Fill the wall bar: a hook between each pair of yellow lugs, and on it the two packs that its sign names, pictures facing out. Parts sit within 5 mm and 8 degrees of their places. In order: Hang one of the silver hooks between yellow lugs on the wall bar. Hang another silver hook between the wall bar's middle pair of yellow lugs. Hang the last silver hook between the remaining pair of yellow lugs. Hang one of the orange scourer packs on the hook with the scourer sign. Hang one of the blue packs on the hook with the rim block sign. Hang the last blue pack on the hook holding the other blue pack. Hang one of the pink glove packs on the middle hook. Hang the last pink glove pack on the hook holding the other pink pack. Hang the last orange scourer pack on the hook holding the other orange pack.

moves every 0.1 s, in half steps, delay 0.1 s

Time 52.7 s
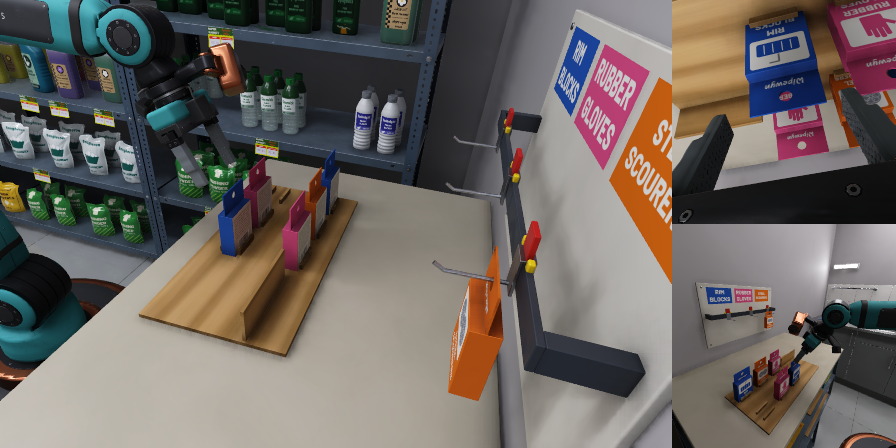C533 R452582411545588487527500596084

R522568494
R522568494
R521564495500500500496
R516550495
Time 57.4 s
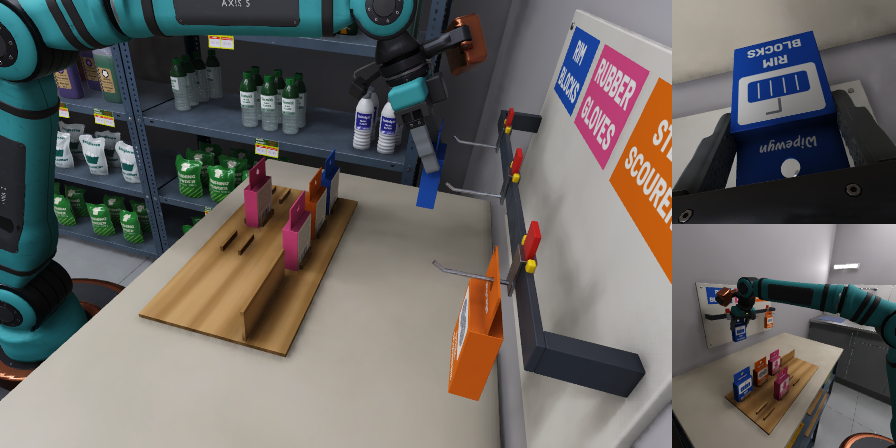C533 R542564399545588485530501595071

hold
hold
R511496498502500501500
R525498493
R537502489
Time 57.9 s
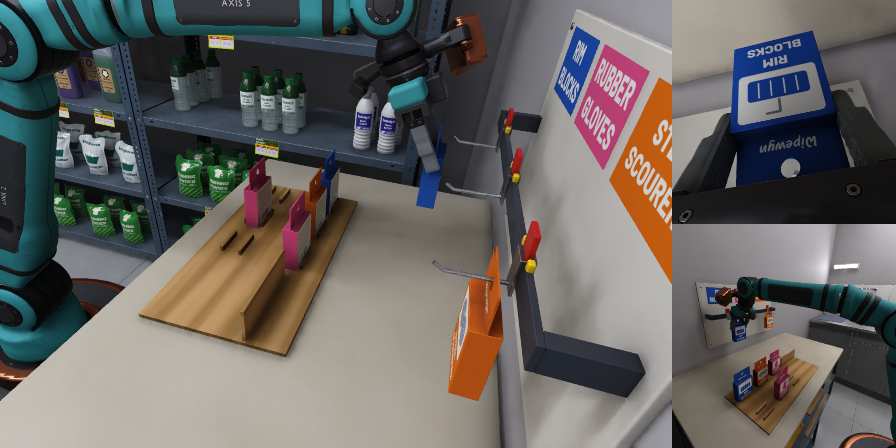C533 R542563399545588486530500595071

R537506489
R536504490
R538502490
R542500488
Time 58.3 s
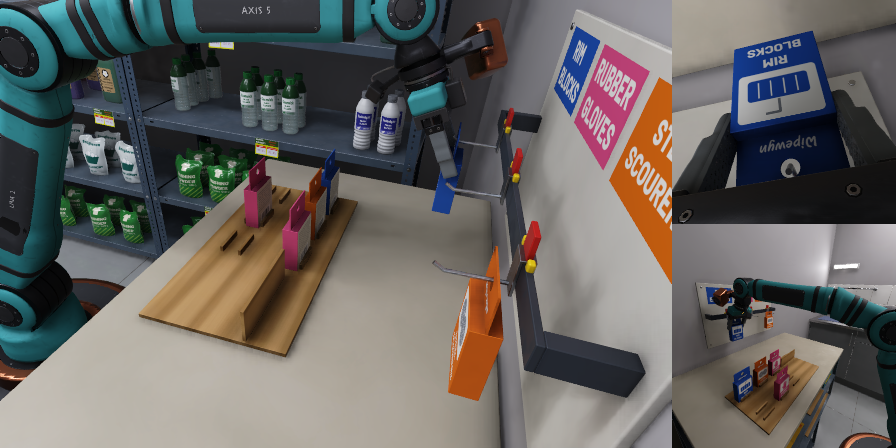C533 R549565397544589486530500595071

R543500486
R537502489
R527504492
R514502497
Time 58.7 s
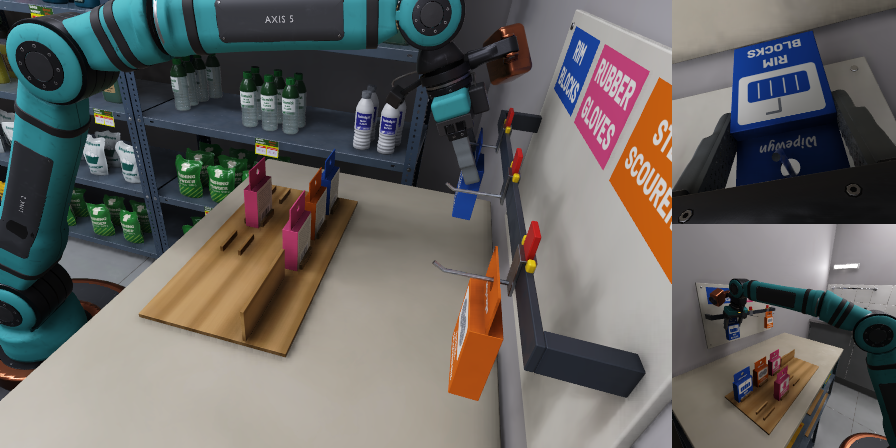C533 R557566395544589486530500595071

hold
R499496502
hold
hold
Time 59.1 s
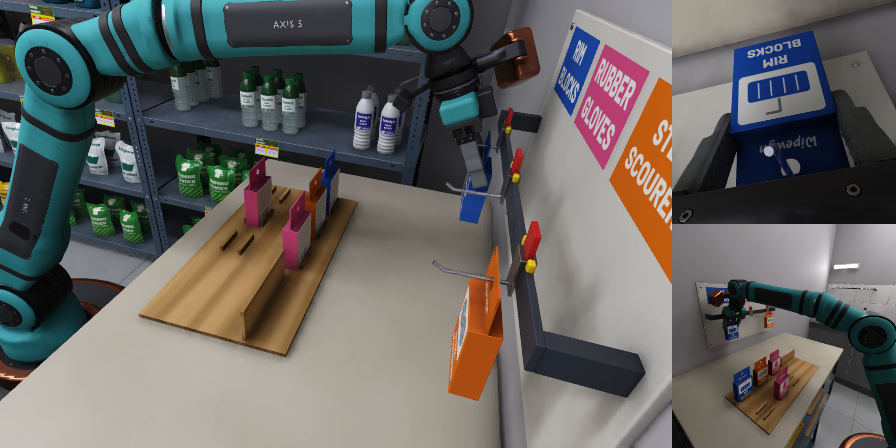C533 R559566394544589486530500595071

R497498501499500502513
hold
hold
R498496503
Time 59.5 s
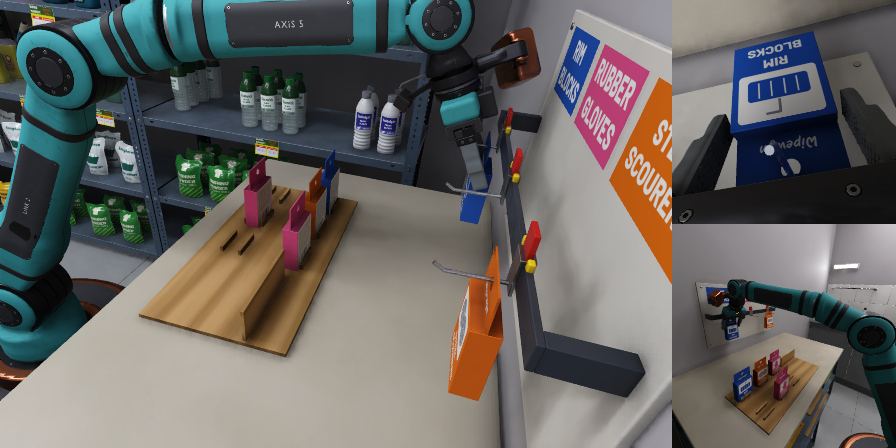C533 R559566394544589486530501595084

R495496504
R480494508
R461492512
R433486521
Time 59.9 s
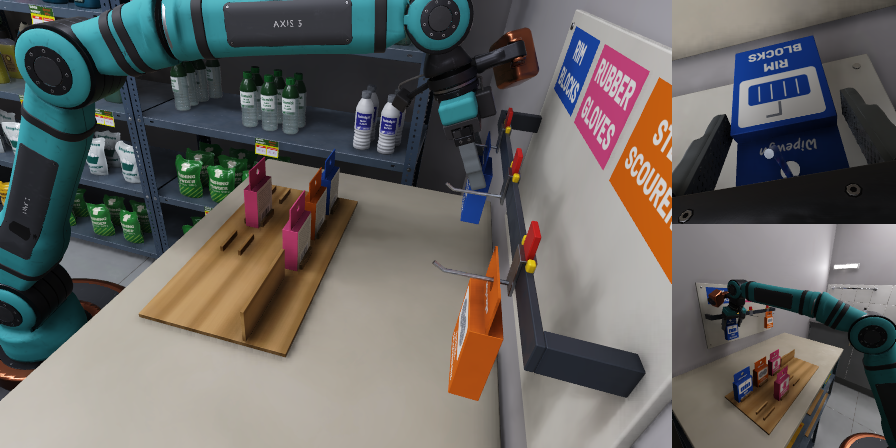C533 R557566395544589486530501595084

R419486525
R423488526
R442490519
R468496512
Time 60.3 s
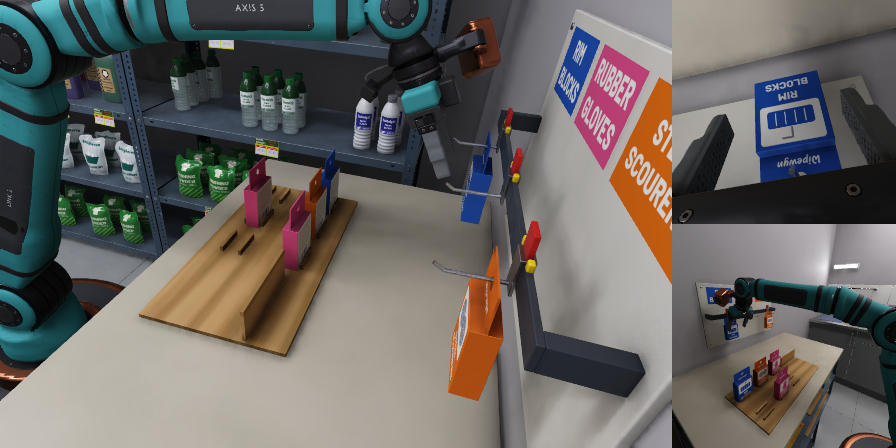C533 R544564399544589486530501595084

hold
hold
hold
hold
R484500516
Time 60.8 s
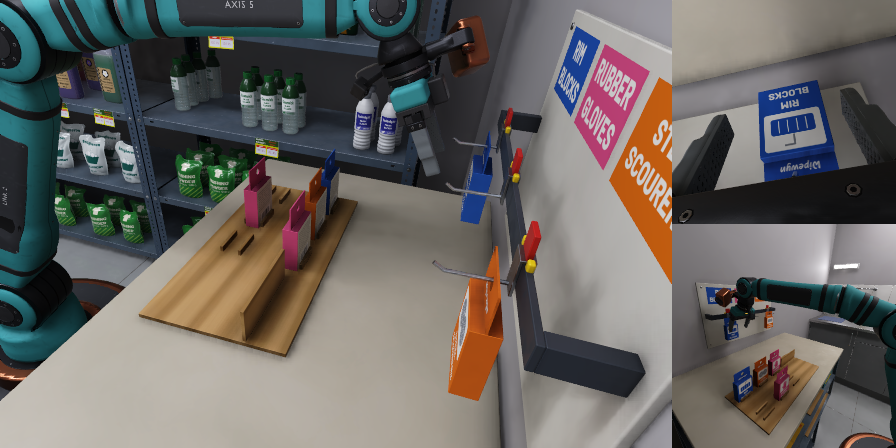C533 R542564399544589486530501595084

R468506534501498498500
R444514559
R427518576
R418522587
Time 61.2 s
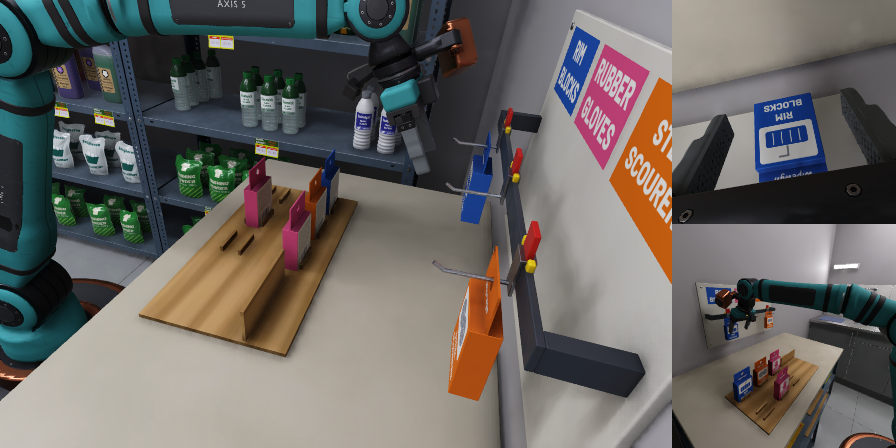C533 R538566404544589486529500596084

R417524591500498500500
R416524590
R415526590
R417524590
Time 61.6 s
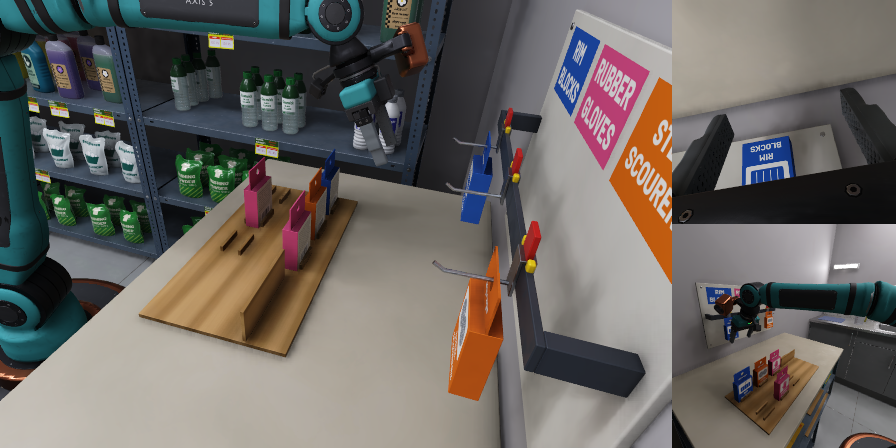C533 R523570420545588486528500596084

R416526590500498500500
R417526589
R417524586
R423522580502498501500
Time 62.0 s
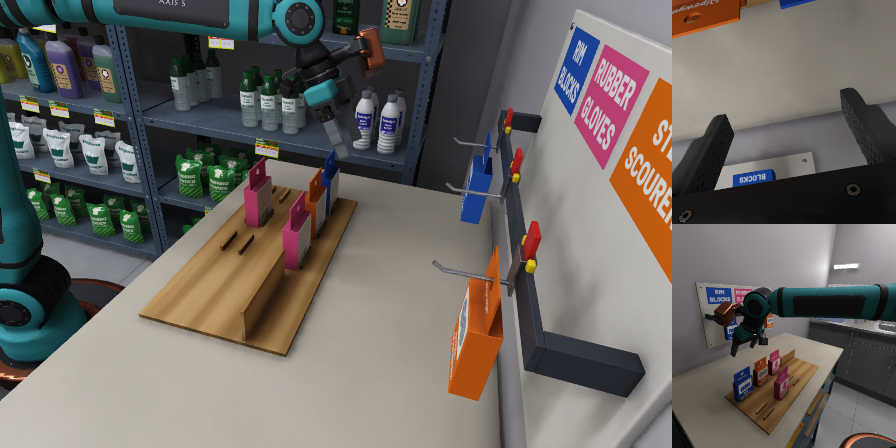C533 R509575436545588486528501596084

R431520571
R449516554
R465510538
R480504520
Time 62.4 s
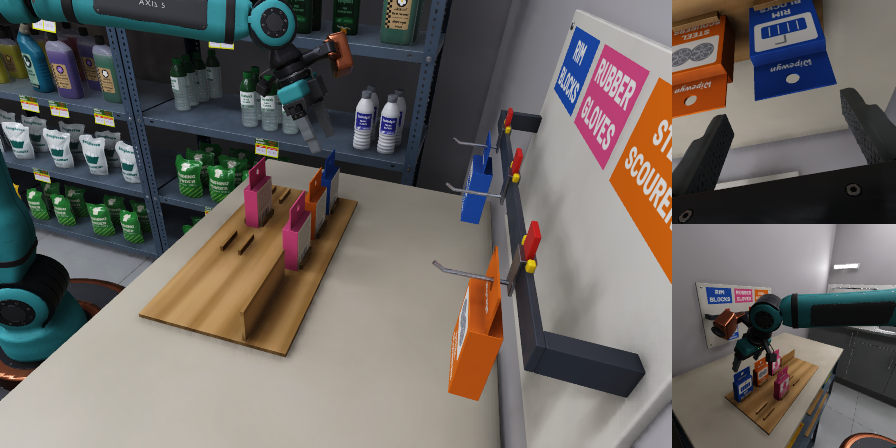C533 R496579449545588487527500596084

hold
hold
hold
hold
hold
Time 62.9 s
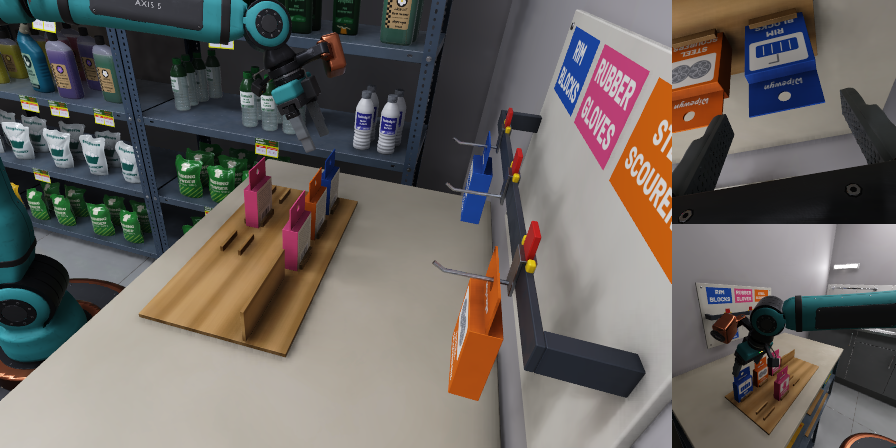C533 R494580452545589487527500596084

hold
R498498496
hold
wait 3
R506516499
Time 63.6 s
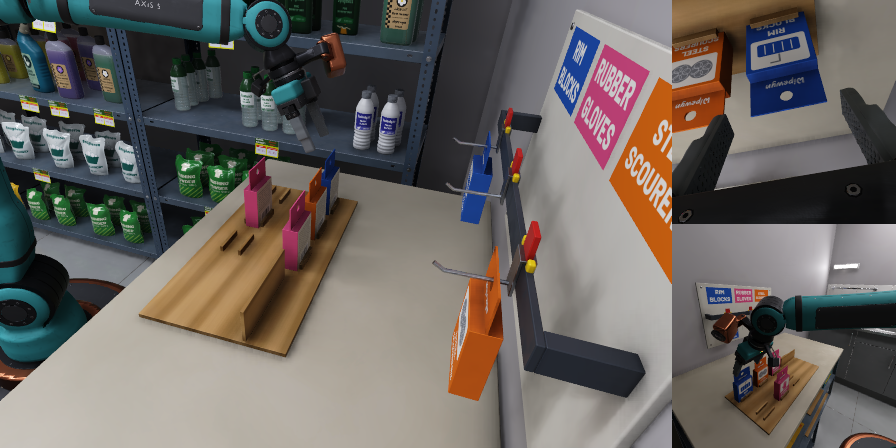C533 R494580451545589487527500596084

R512536497
R521560495
R523568492
R522570494
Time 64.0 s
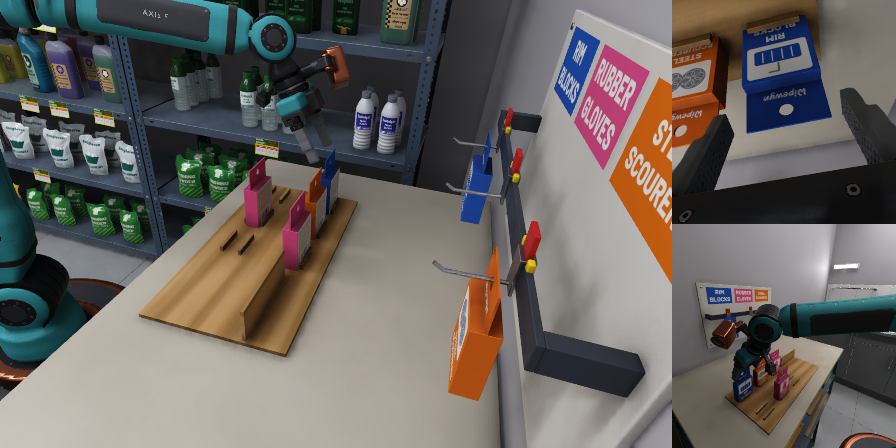C533 R497588451545589487527500596084

R520562492498500499496
R516550495
R511534495500500500496
R504516498501500498496
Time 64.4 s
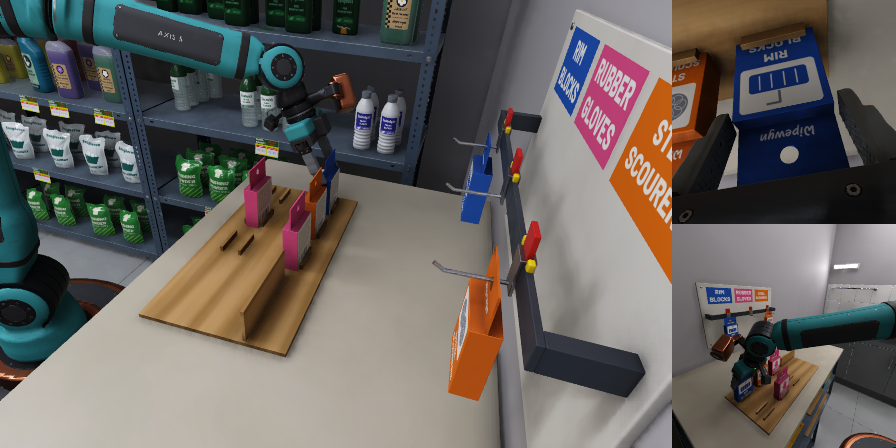C533 R501599450545588487527501596077

R500506500501500498496
R498500499500500500496
R498498499500500500496
hold
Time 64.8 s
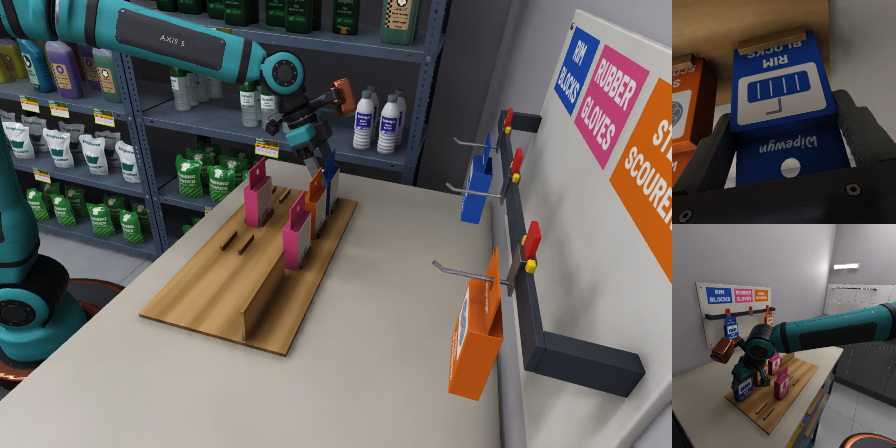C533 R501600449545588487527500596072

R498498499500500500496
hold
R498498499500500500506
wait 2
R499476502
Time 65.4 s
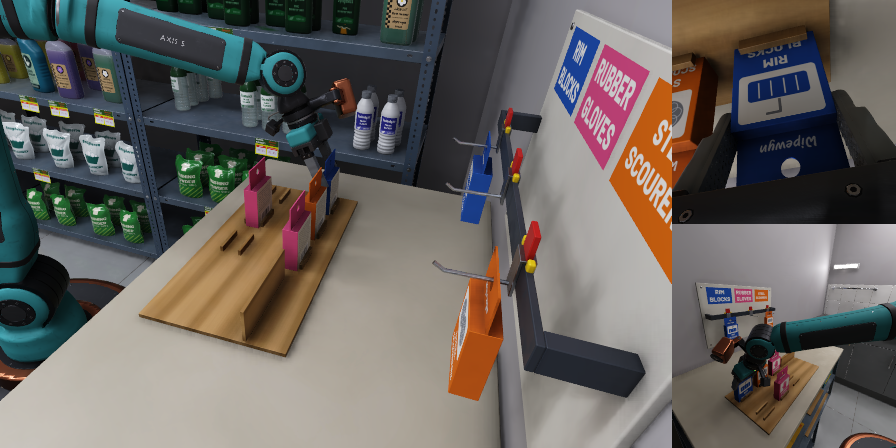C533 R501600449545588487527500596071

R499452502
R498414499
R499392494
R511382478
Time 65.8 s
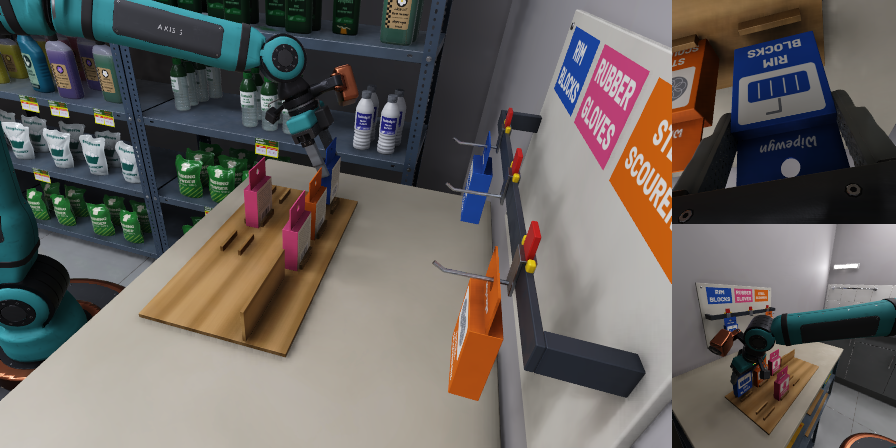C533 R501591449545588487527500596071

R525390456
R544418426500502500500
R555444404
R563464393
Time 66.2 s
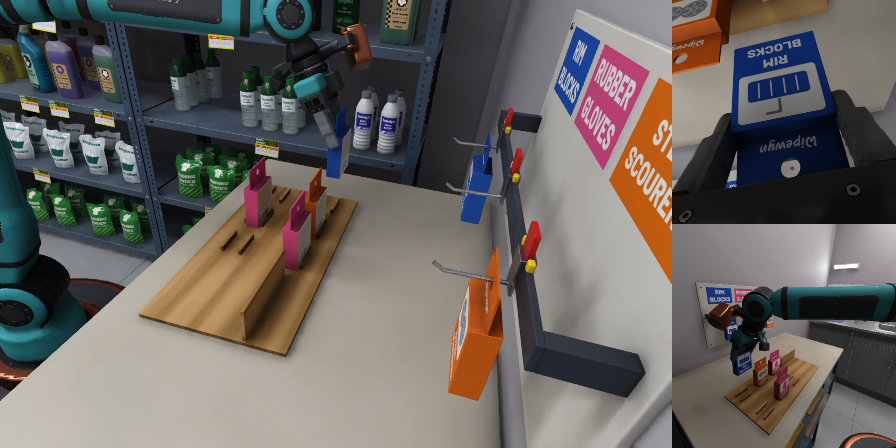C533 R506574441545589487527500596071

R565470389498502499500
R565468389
R566470387498502499500
R569470389
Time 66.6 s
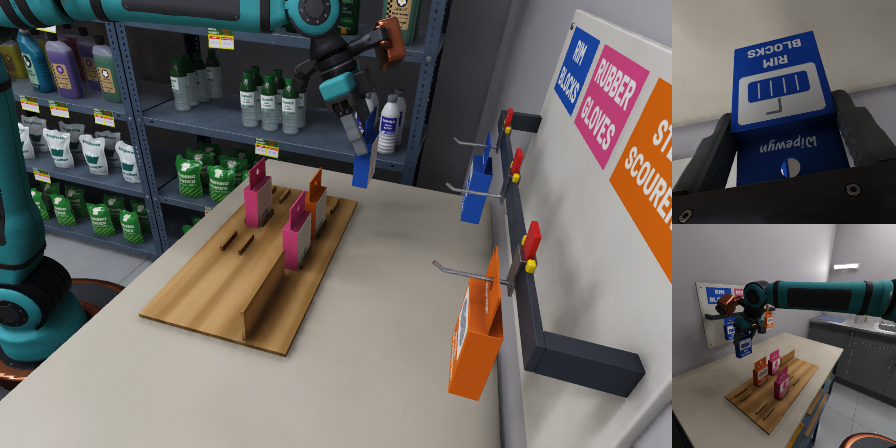C533 R519568421545589487528500596071

R573474397
R580478414
R582486436498502499500
R570490459
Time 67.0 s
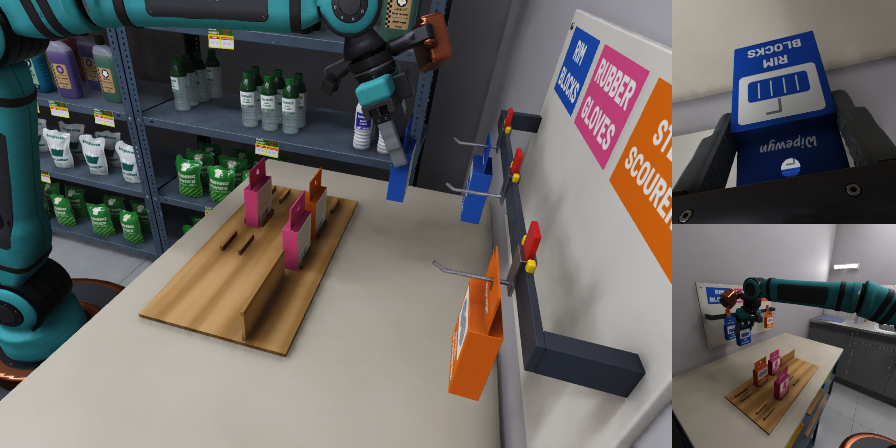C533 R532564404544589487528500596071

R553494476
R527494492
hold
R499496502
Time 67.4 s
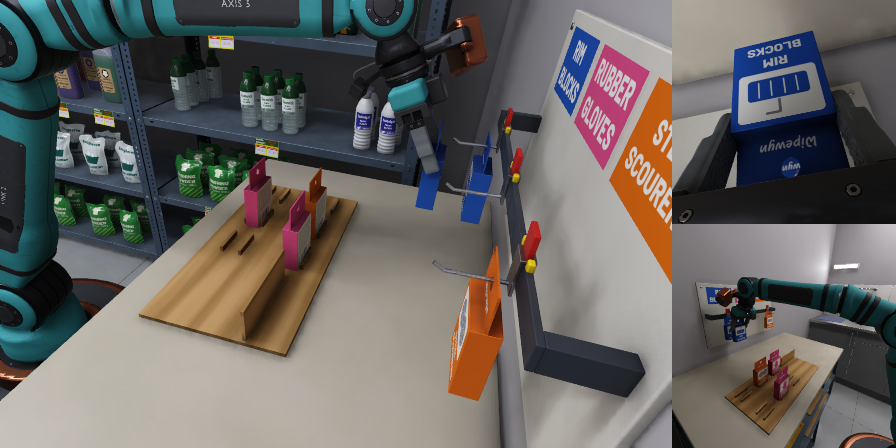C533 R542564399544588486529501596071

hold
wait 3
R498496503
hold
hold
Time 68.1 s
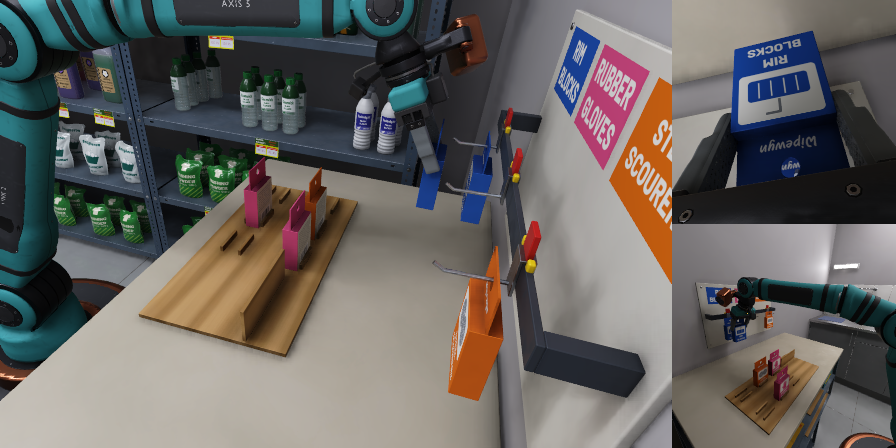C533 R542564399545588486529501596071

R498498503
hold
hold
hold
R509496497
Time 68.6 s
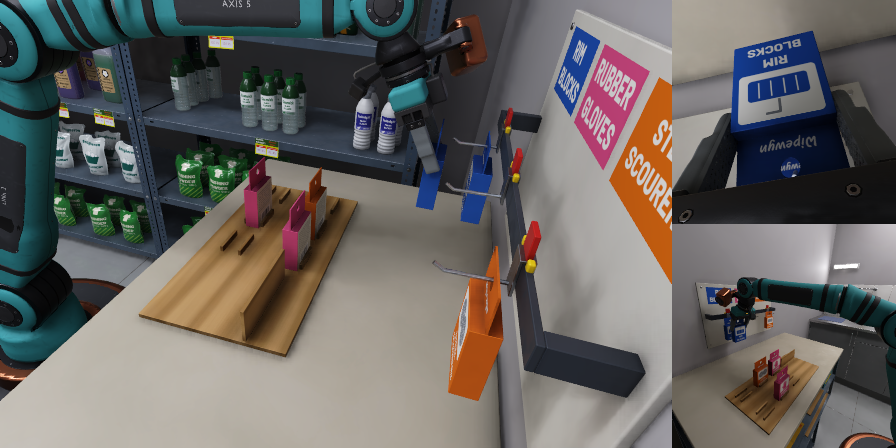C533 R542564400545588486529501596071

R521496495
R530500492
R530504492
R527502492500500500500
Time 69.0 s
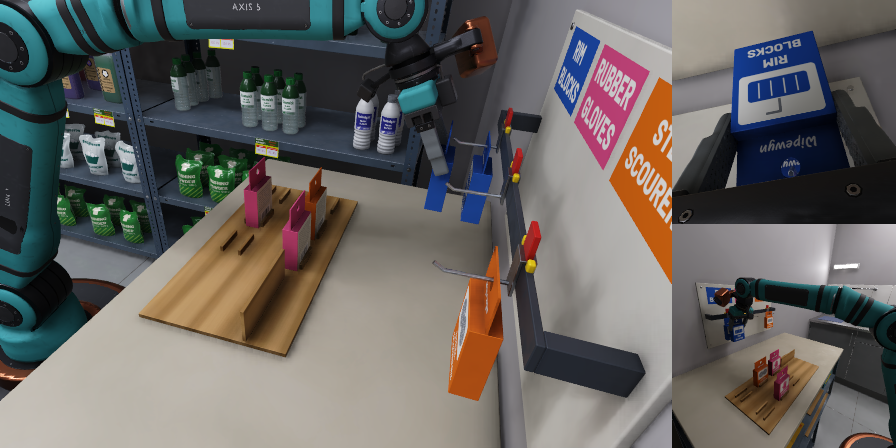C533 R546564398544588486529501596071

R526504491
R523506494
R518506495
hold
